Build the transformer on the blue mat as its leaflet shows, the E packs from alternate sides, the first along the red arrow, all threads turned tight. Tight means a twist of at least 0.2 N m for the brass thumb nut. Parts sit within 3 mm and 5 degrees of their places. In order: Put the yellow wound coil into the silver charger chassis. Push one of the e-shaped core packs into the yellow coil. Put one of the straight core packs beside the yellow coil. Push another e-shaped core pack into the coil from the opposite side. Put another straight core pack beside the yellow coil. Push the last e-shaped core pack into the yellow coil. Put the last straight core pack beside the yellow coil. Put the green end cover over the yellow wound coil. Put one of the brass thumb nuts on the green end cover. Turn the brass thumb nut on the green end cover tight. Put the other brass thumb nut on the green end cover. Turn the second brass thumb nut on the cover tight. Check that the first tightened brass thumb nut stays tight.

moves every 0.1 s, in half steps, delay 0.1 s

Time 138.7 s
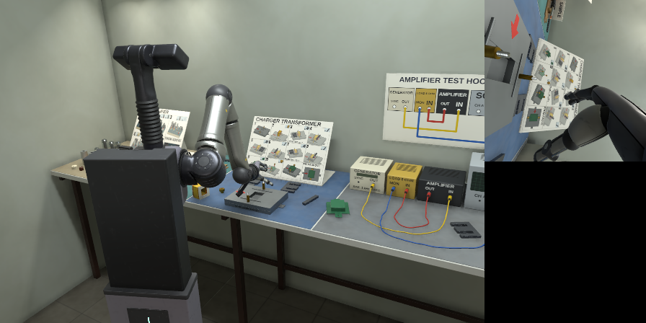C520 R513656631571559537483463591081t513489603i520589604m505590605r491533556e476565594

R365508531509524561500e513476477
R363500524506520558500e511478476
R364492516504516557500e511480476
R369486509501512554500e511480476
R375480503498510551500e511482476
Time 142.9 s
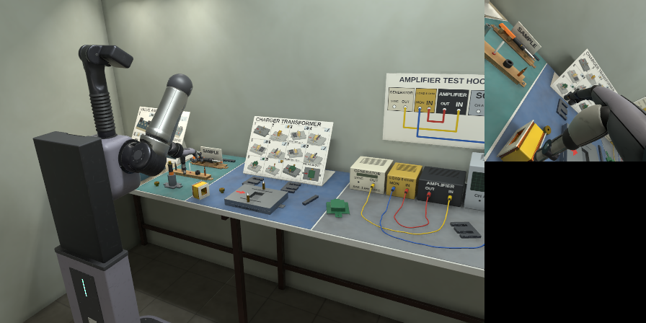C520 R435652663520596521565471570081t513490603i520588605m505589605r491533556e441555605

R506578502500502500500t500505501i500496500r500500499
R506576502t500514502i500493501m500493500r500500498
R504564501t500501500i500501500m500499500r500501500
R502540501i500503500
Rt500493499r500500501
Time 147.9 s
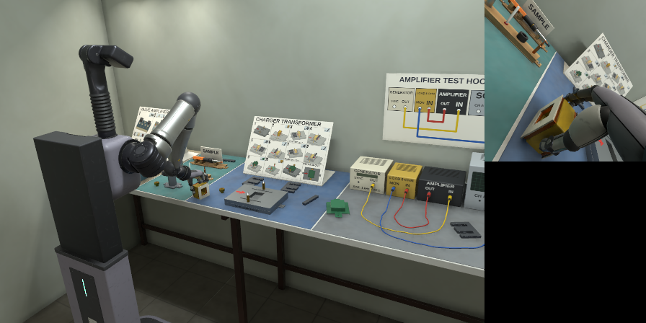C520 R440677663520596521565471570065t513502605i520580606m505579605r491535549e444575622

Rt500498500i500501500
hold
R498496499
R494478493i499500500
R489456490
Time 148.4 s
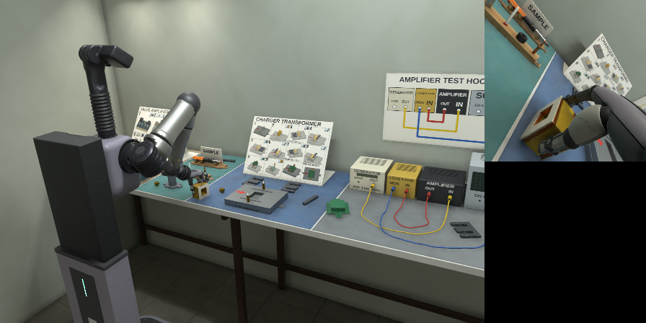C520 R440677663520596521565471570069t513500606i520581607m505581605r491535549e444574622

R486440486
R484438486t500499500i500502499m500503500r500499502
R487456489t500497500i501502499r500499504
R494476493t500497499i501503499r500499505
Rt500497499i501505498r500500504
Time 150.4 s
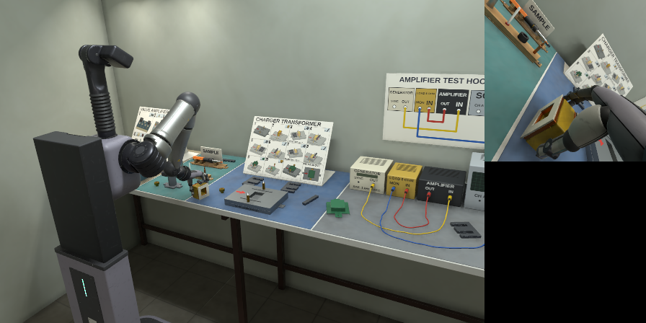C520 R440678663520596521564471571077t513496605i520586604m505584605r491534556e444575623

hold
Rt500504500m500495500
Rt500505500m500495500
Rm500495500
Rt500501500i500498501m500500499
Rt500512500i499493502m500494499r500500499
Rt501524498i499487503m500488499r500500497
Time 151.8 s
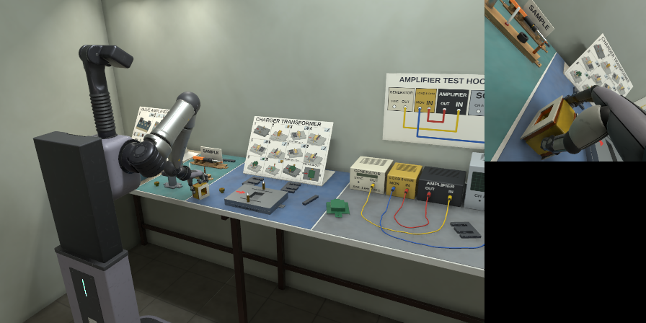C520 R440677663519596521564471571062t512504605i519581607m505576605r491534551e444574622

hold
R498498499
R500490500i500488501r500501498
R512474496e513478477
R529456490498498499500
R566448477496494499500
R598448466492492499500t502533494r500501499
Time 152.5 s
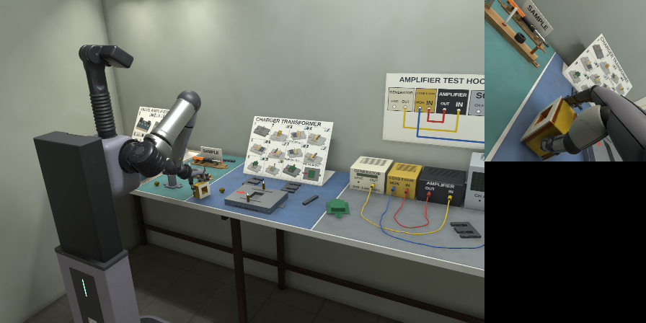C520 R442675662519596521564471571059t512505605i519579607m505574605r491535548e446572620

R620456459489490500500
R629462456487488500500
R632468455487488500500
R634468456487488500500
R634468456487488500500
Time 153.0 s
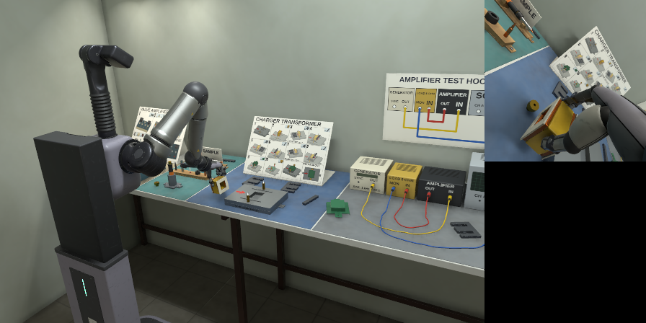C520 R465667655518597516559477577059t512505605i519578607m504574605r491536547e455562600

R632470455487488500500i500492500r500501500
R629478456489490500500
R624490458489490500500
R602510467491492501500
R575524475
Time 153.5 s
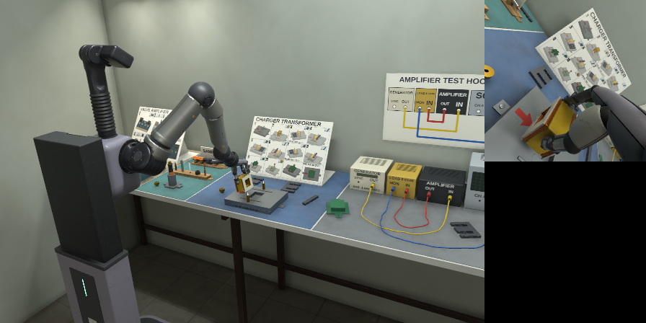C520 R492662646516598509552484584059t512505605i520578607m504574605r491536547e462561583

R542524486
hold
hold
hold
R496496499
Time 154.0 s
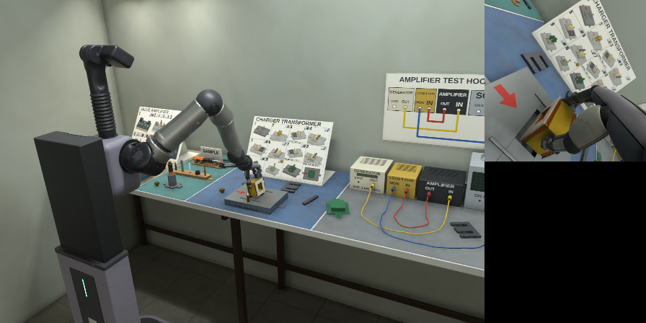C520 R502666643515599507551486585059t512505605i520578607m505574605r491536547e468566579

hold
R498494499499498504500
R501490503497498514500
R504486506497496520500
R506484507497496525500
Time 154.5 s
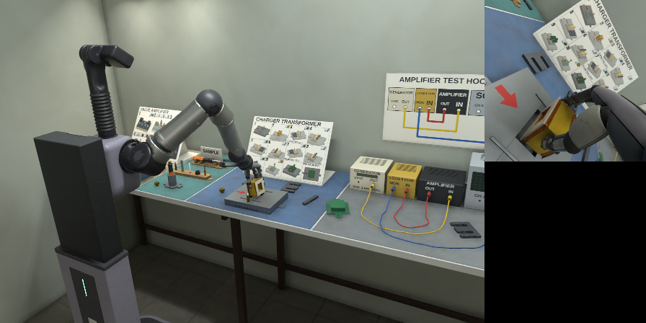C520 R502666643511599506550489586059t512505605i520578607m505574605r491536547e468566579

R505486504497496520500i499493501m501485498
hold
hold
hold
hold
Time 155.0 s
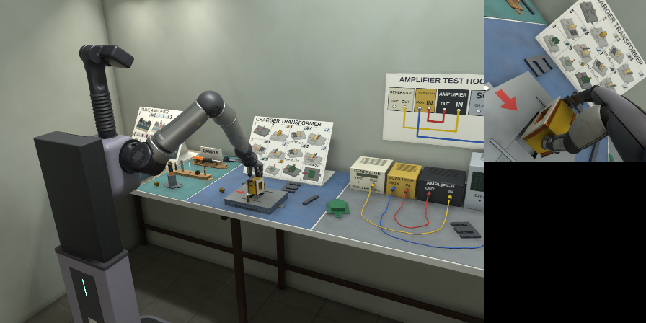C520 R503665643501600505549496587059t512505605i520579607m505575606r491536547e468566577

hold
R498502499499500497500
R496508500498502495500
R496512500
R495510502
R495506502499500497500
R493502502500500500500
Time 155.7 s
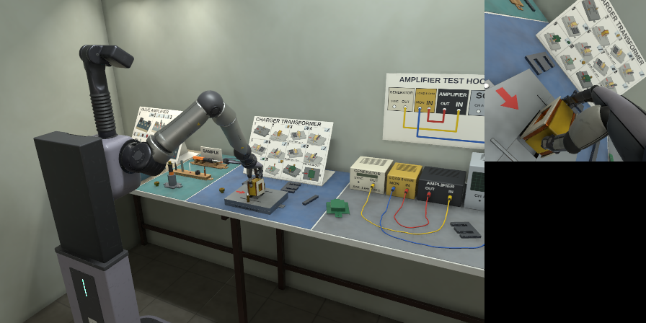C520 R503667644503600504550495586059t512505605i520579607m506575606r491536547e469567579

R501500498505500508500
R506500496511502517500
R510498495511502517500
R508498496512500509500
R500500494516500497500
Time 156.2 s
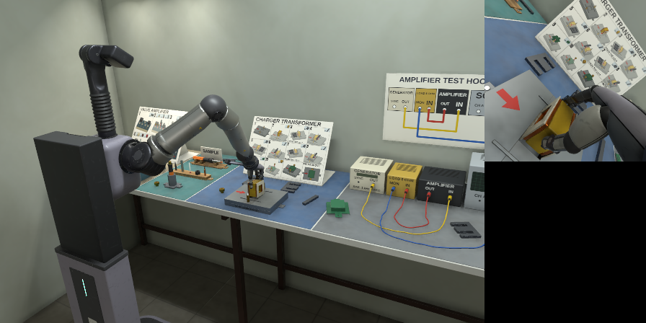C520 R503668643496600507551495586059t512505605i520579607m506575606r491536547e472571575

R492506488521500489500
R492516488519500488500i500494500
R493520491
R495516496
hold
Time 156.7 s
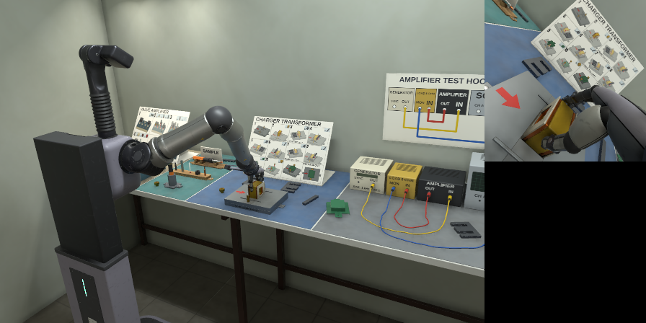C520 R503670642500598519550484585059t512505605i520579607m506575606r491536547e476578565

hold
hold
R498500499t502525497i499496500m499488498
Rt501508500i500499500m500496500
Rt500499500i500501500m500501500
Rt500498500i500502500m501502500
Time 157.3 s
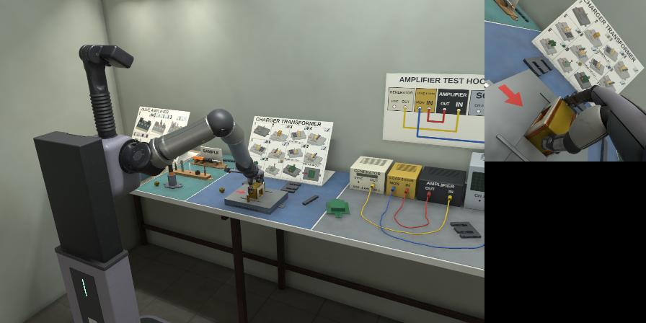C520 R503672642501598519550483585059t512505605i520579607m505575606r491536547e476579564

Rt500498500m500504500
Rt500497500m500505500
Rt500491499i500505499m500505500r500499504
Rt500494500i500507498r500497505
R498496499t500497500i500507498r500498505
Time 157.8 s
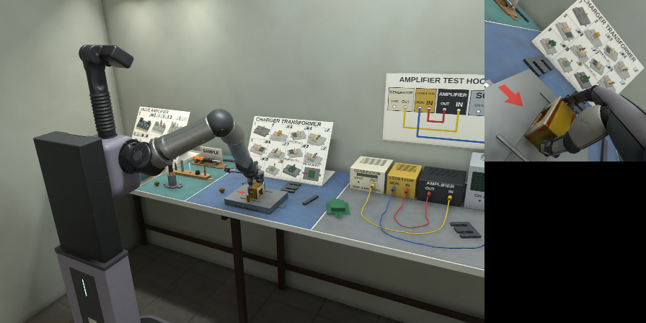C520 R503672642501598519550483585067t512500605i520580607m506580606r491536547e476579564

R497478497i500506498r500499504
R496456494t500504500i500499499m500498499r500500504
R485436494501500498500i500496500
R470430500502500494500i500497500
R438444511502498488500i500500499
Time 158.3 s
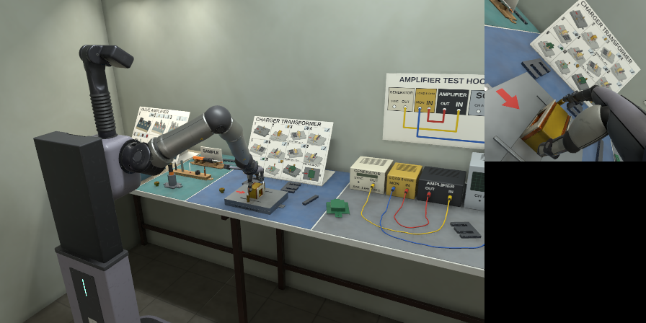C520 R503668641501598519550483585072t512497604i520584606m506581605r491534554e474575563

R408462524505498481500i501503498e470452523
R388478533505496474500i501503498e475462540
R383486534505496474500t500503500i500507498m500499500
R400492529504498478500t500510501i500503499m500495500r500500499
R420494521504498482500t500499500i500503498m500500501r500500501
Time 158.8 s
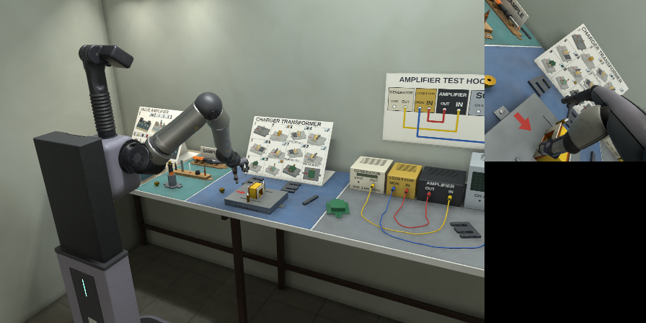C520 R487659645513597523546474585067t512500604i520580607m506579605r491534555e468565568

R450496514t500497500i500502499
Ri501503498m500503500r500500501
hold
Ri501503498
Ri500504498
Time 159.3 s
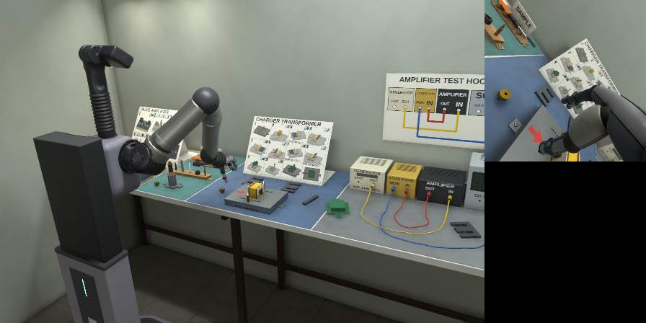C520 R477658648520595524543469585067t512500605i520579607m506580605r491534556e466563574

Rt501510501i500503499m500495500r500500499
Rt501523500i499497501m500489500r500500497
Rt502533496i499490501m499484498 B500499500
Rt500491499i500503498m500504500r500500501 B502493500
Ri501507497 B504481500
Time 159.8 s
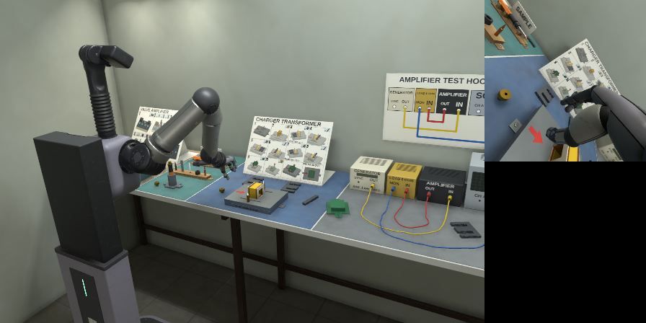C520 R477658648520595524543469585034t514523604i519573608m505567604r491534553e466563574

Ri501507498 B508467500
B511454500
Ri500499500 B513445500
Rm500501500 B514439500
B515437500
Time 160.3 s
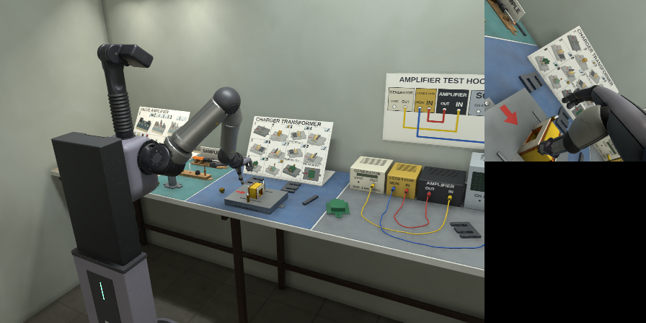C520 R497658642520595524543469585068t513499604i520580606m505579605r491534556e484563569

B515439500
B514444501
B512451501
B509462500
B506475500
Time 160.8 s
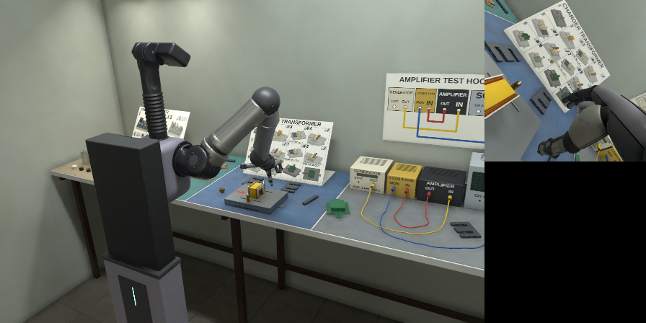C520 R524658634520595525543469585068t513499604i520579606m505580605r491534556e513563560

B503489500
hold
hold
hold
hold
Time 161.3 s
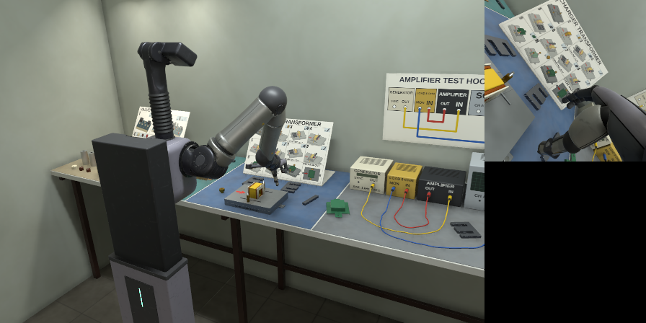C520 R529658632520595524543469585068t513499604i520579606m505580605r491534556e519563558

hold
hold
hold
R504506523
R512516547
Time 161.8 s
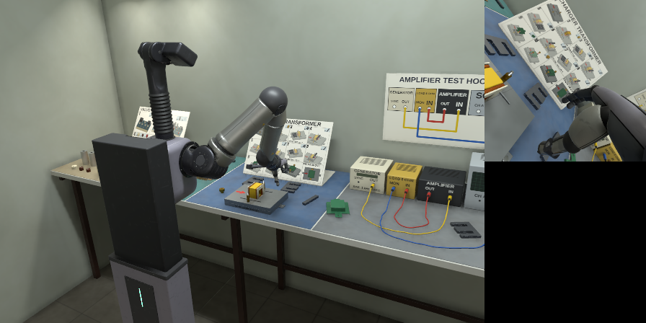C520 R530658632520595525543469585068t513499604i520579606m505580605r491534556e520563558

R524530579502500501500
R529538600
R533542612503500503500
R533544619
R533542619
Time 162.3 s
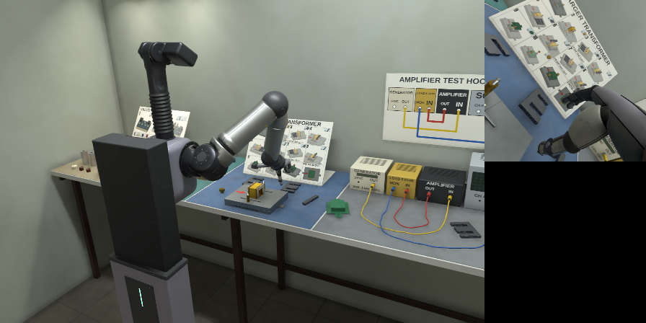C520 R536665649519595525543469585068t513499604i520579606m505580605r491534556e522569571

R532542614504498501500
R526534597
R521526576
R513514545
R504506523
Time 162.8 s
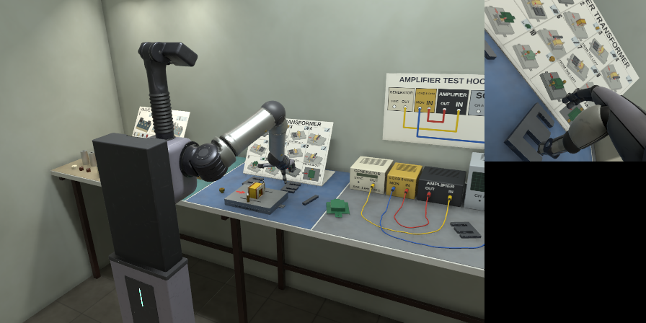C520 R541672669518595527543468585068t513499604i520579606m505580605r491534556e520581588

hold
hold
hold
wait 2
R503504503492502505500
R507510509483502511500
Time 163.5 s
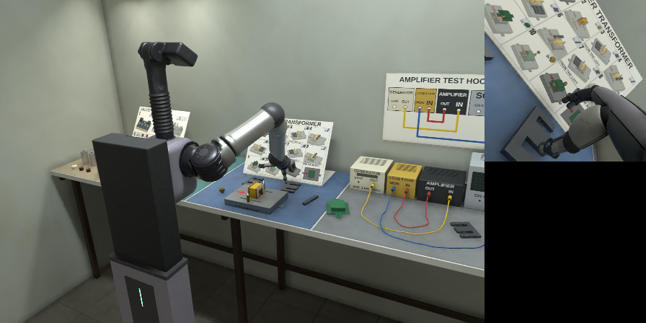C520 R542673671518595527543468584068t513499604i520579606m505580605r491534556e520583590

R513518517472500517500
R513524522466500522500
R513524522466500524500
R511524521468502522500
R505530515477500515500
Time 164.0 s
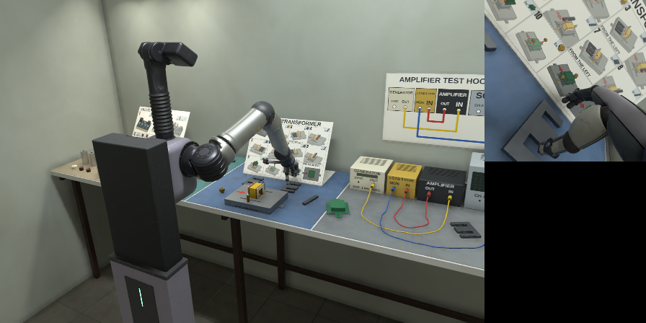C520 R545678673505600508546491588068t513499604i520579606m505580605r491534556e512583600

R501540509
R497542501
R498538499
R499524497
hold
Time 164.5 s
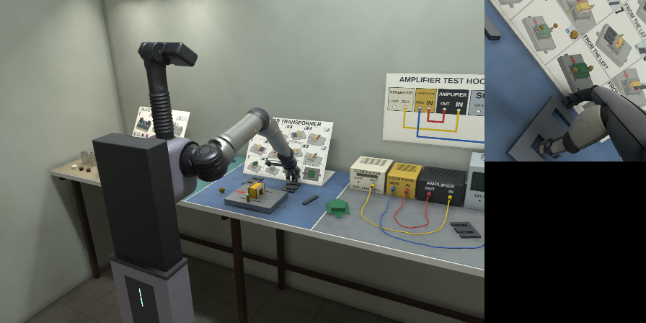C520 R545685675500600500546500589068t513499604i520579606m505580605r491534556e508590607

hold
R496500499
R496500499
Rt500505500i500496500m500495500
hold
Rt500505500i500496500
Rt500502500i500501500m500495500
Rt499500500m500495500
hold
Rt500508500i500496500m500497500r500500499
Rt501516500i500492501m500493500r500500497
Rt501523498i499489500m500490499
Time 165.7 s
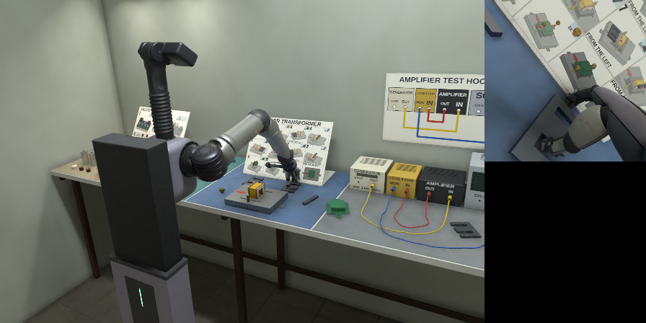C520 R545686675500600500546500589062t513503604i520578605m505577605r491534556e508591607

Rm500489499
Ri499489500m499488499r500500498
Rr500500498
Rr500500498
hold
Rm500489499r500500498
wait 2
Rr500501498
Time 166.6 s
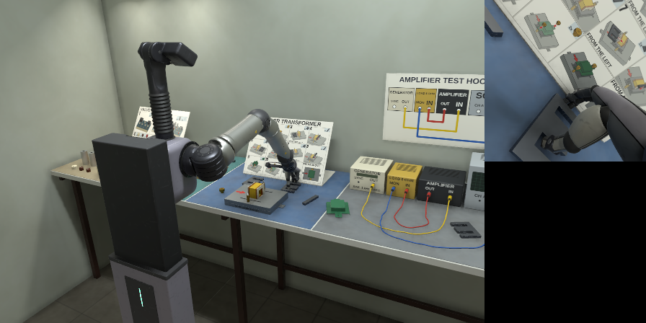C520 R545687674500600500546500589059t513505605i520577605m505577605r492534550e508591607

hold
Re491500507
hold
Rr500501499e486500510
R498496499
R498490499
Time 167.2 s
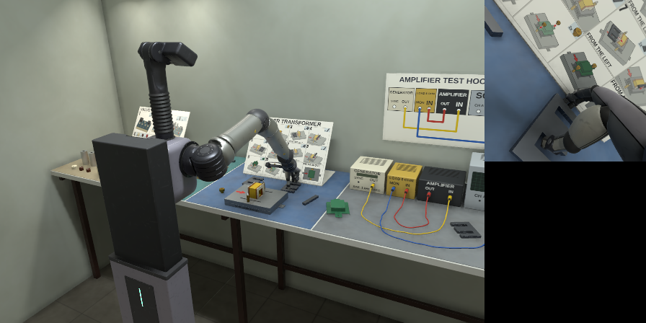C520 R545687674500600500546500589059t513505605i520577605m505577605r491535548e507591608

R498466499
R496436499
R482402496
R462384488500502500500
R429394480
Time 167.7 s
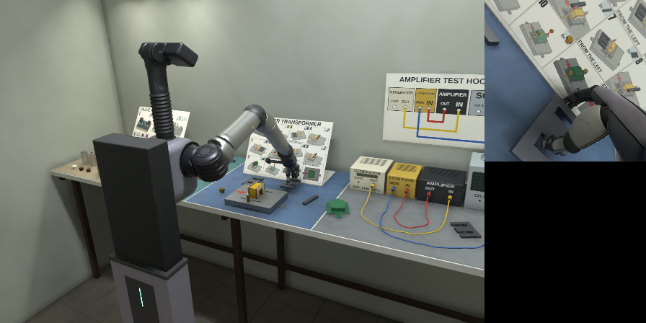C520 R545679674500600500546500589059t513505605i520577605m505576605r491536547e504585607

R398416471500504500500
R375440464500504500500
R363456462500504500500
R359462461498504499500e435430469
R357466460498504499500e429438472
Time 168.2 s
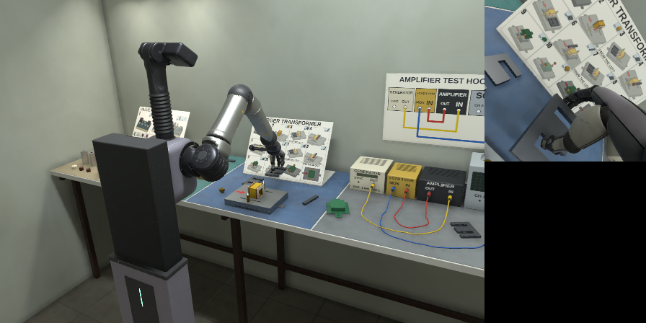C520 R526663669500600501548499588059t513505605i520577605m505576605r491536547e492566602

R358466458498504499500e419444472
R360470457e406452476
R370490454500504500500e430466483
R387518454e466486494
R429554457
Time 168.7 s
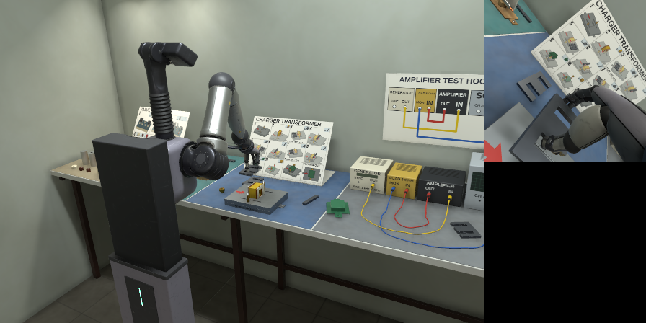C520 R497658661501600501551499586059t513505605i520577605m505576605r491536547e477555596

R473582464
R505590474
R518582481
R515554488
hold
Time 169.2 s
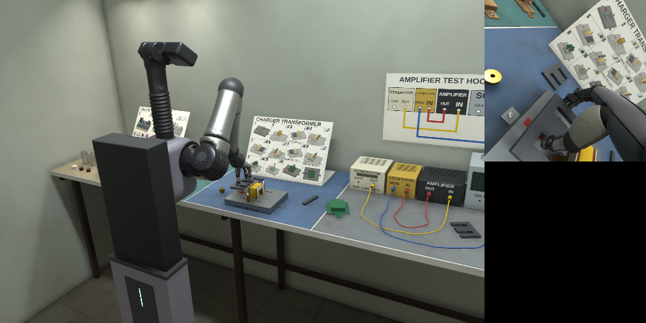C520 R491672654500600500551499586059t513505605i520576605m505576605r491536547e487562601

hold
hold
hold
R501510498
R501522496499500502500t501515499i500492500m500492499
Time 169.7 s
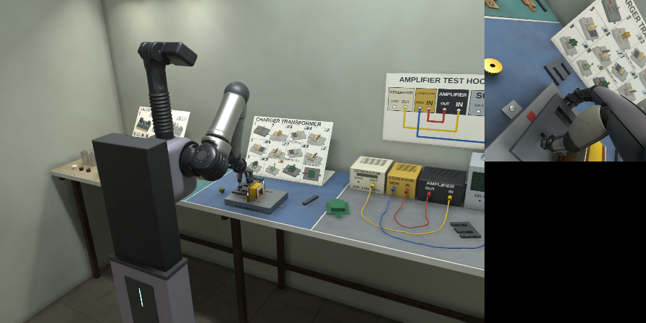C520 R492676654500600501551499586059t513505605i520576605m505576605r491536547e491565602

R502522494t500505500i500497500m500497500
Rt500499500i500501500m500501500
R499502497t500498500i500502500m500502500
Rt500497500i500504500m500504500
hold
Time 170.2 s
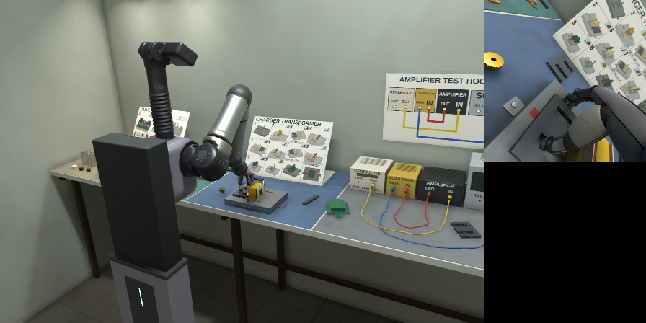C520 R492679653500600500551500586063t513503604i520578605m505578605r491536547e493568603

hold
Rt500498500i500499500m500499500r500499504
Rr500498505
Rr500498505
Rr500499503
Rr500500502
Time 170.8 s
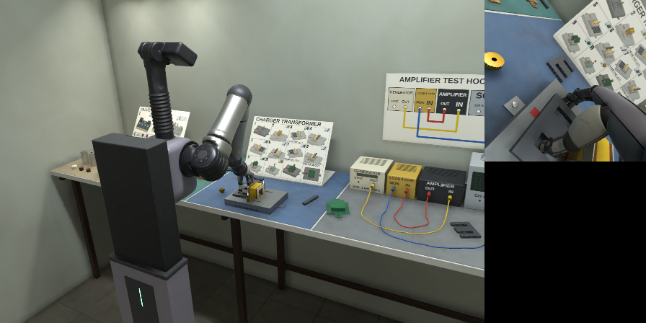C520 R492679653500600500552500586067t513500605i520579605m505579605r492534551e493568603

hold
R497488503
R494470511t500498500
R483462530
R462470556501500498500t500499500r500500501
R452492567t500501500
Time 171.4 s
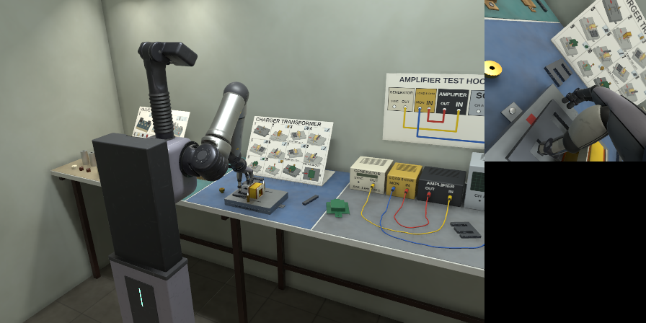C520 R491675655500600500552500586068t513498605i520579605m505579605r491534553e490565603

R456516561r500500502
R476528536
R498528512
R515518493
R527508484
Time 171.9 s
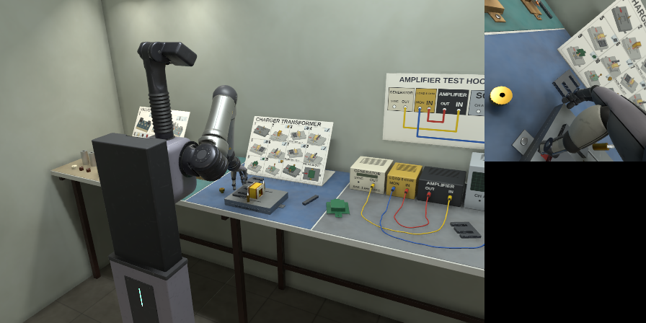C520 R485678664500600500551500586067t513500605i520579605m505579605r491534555e480568609

R534502478
R537500475
R539500476
R539500476t498500500
R539500476
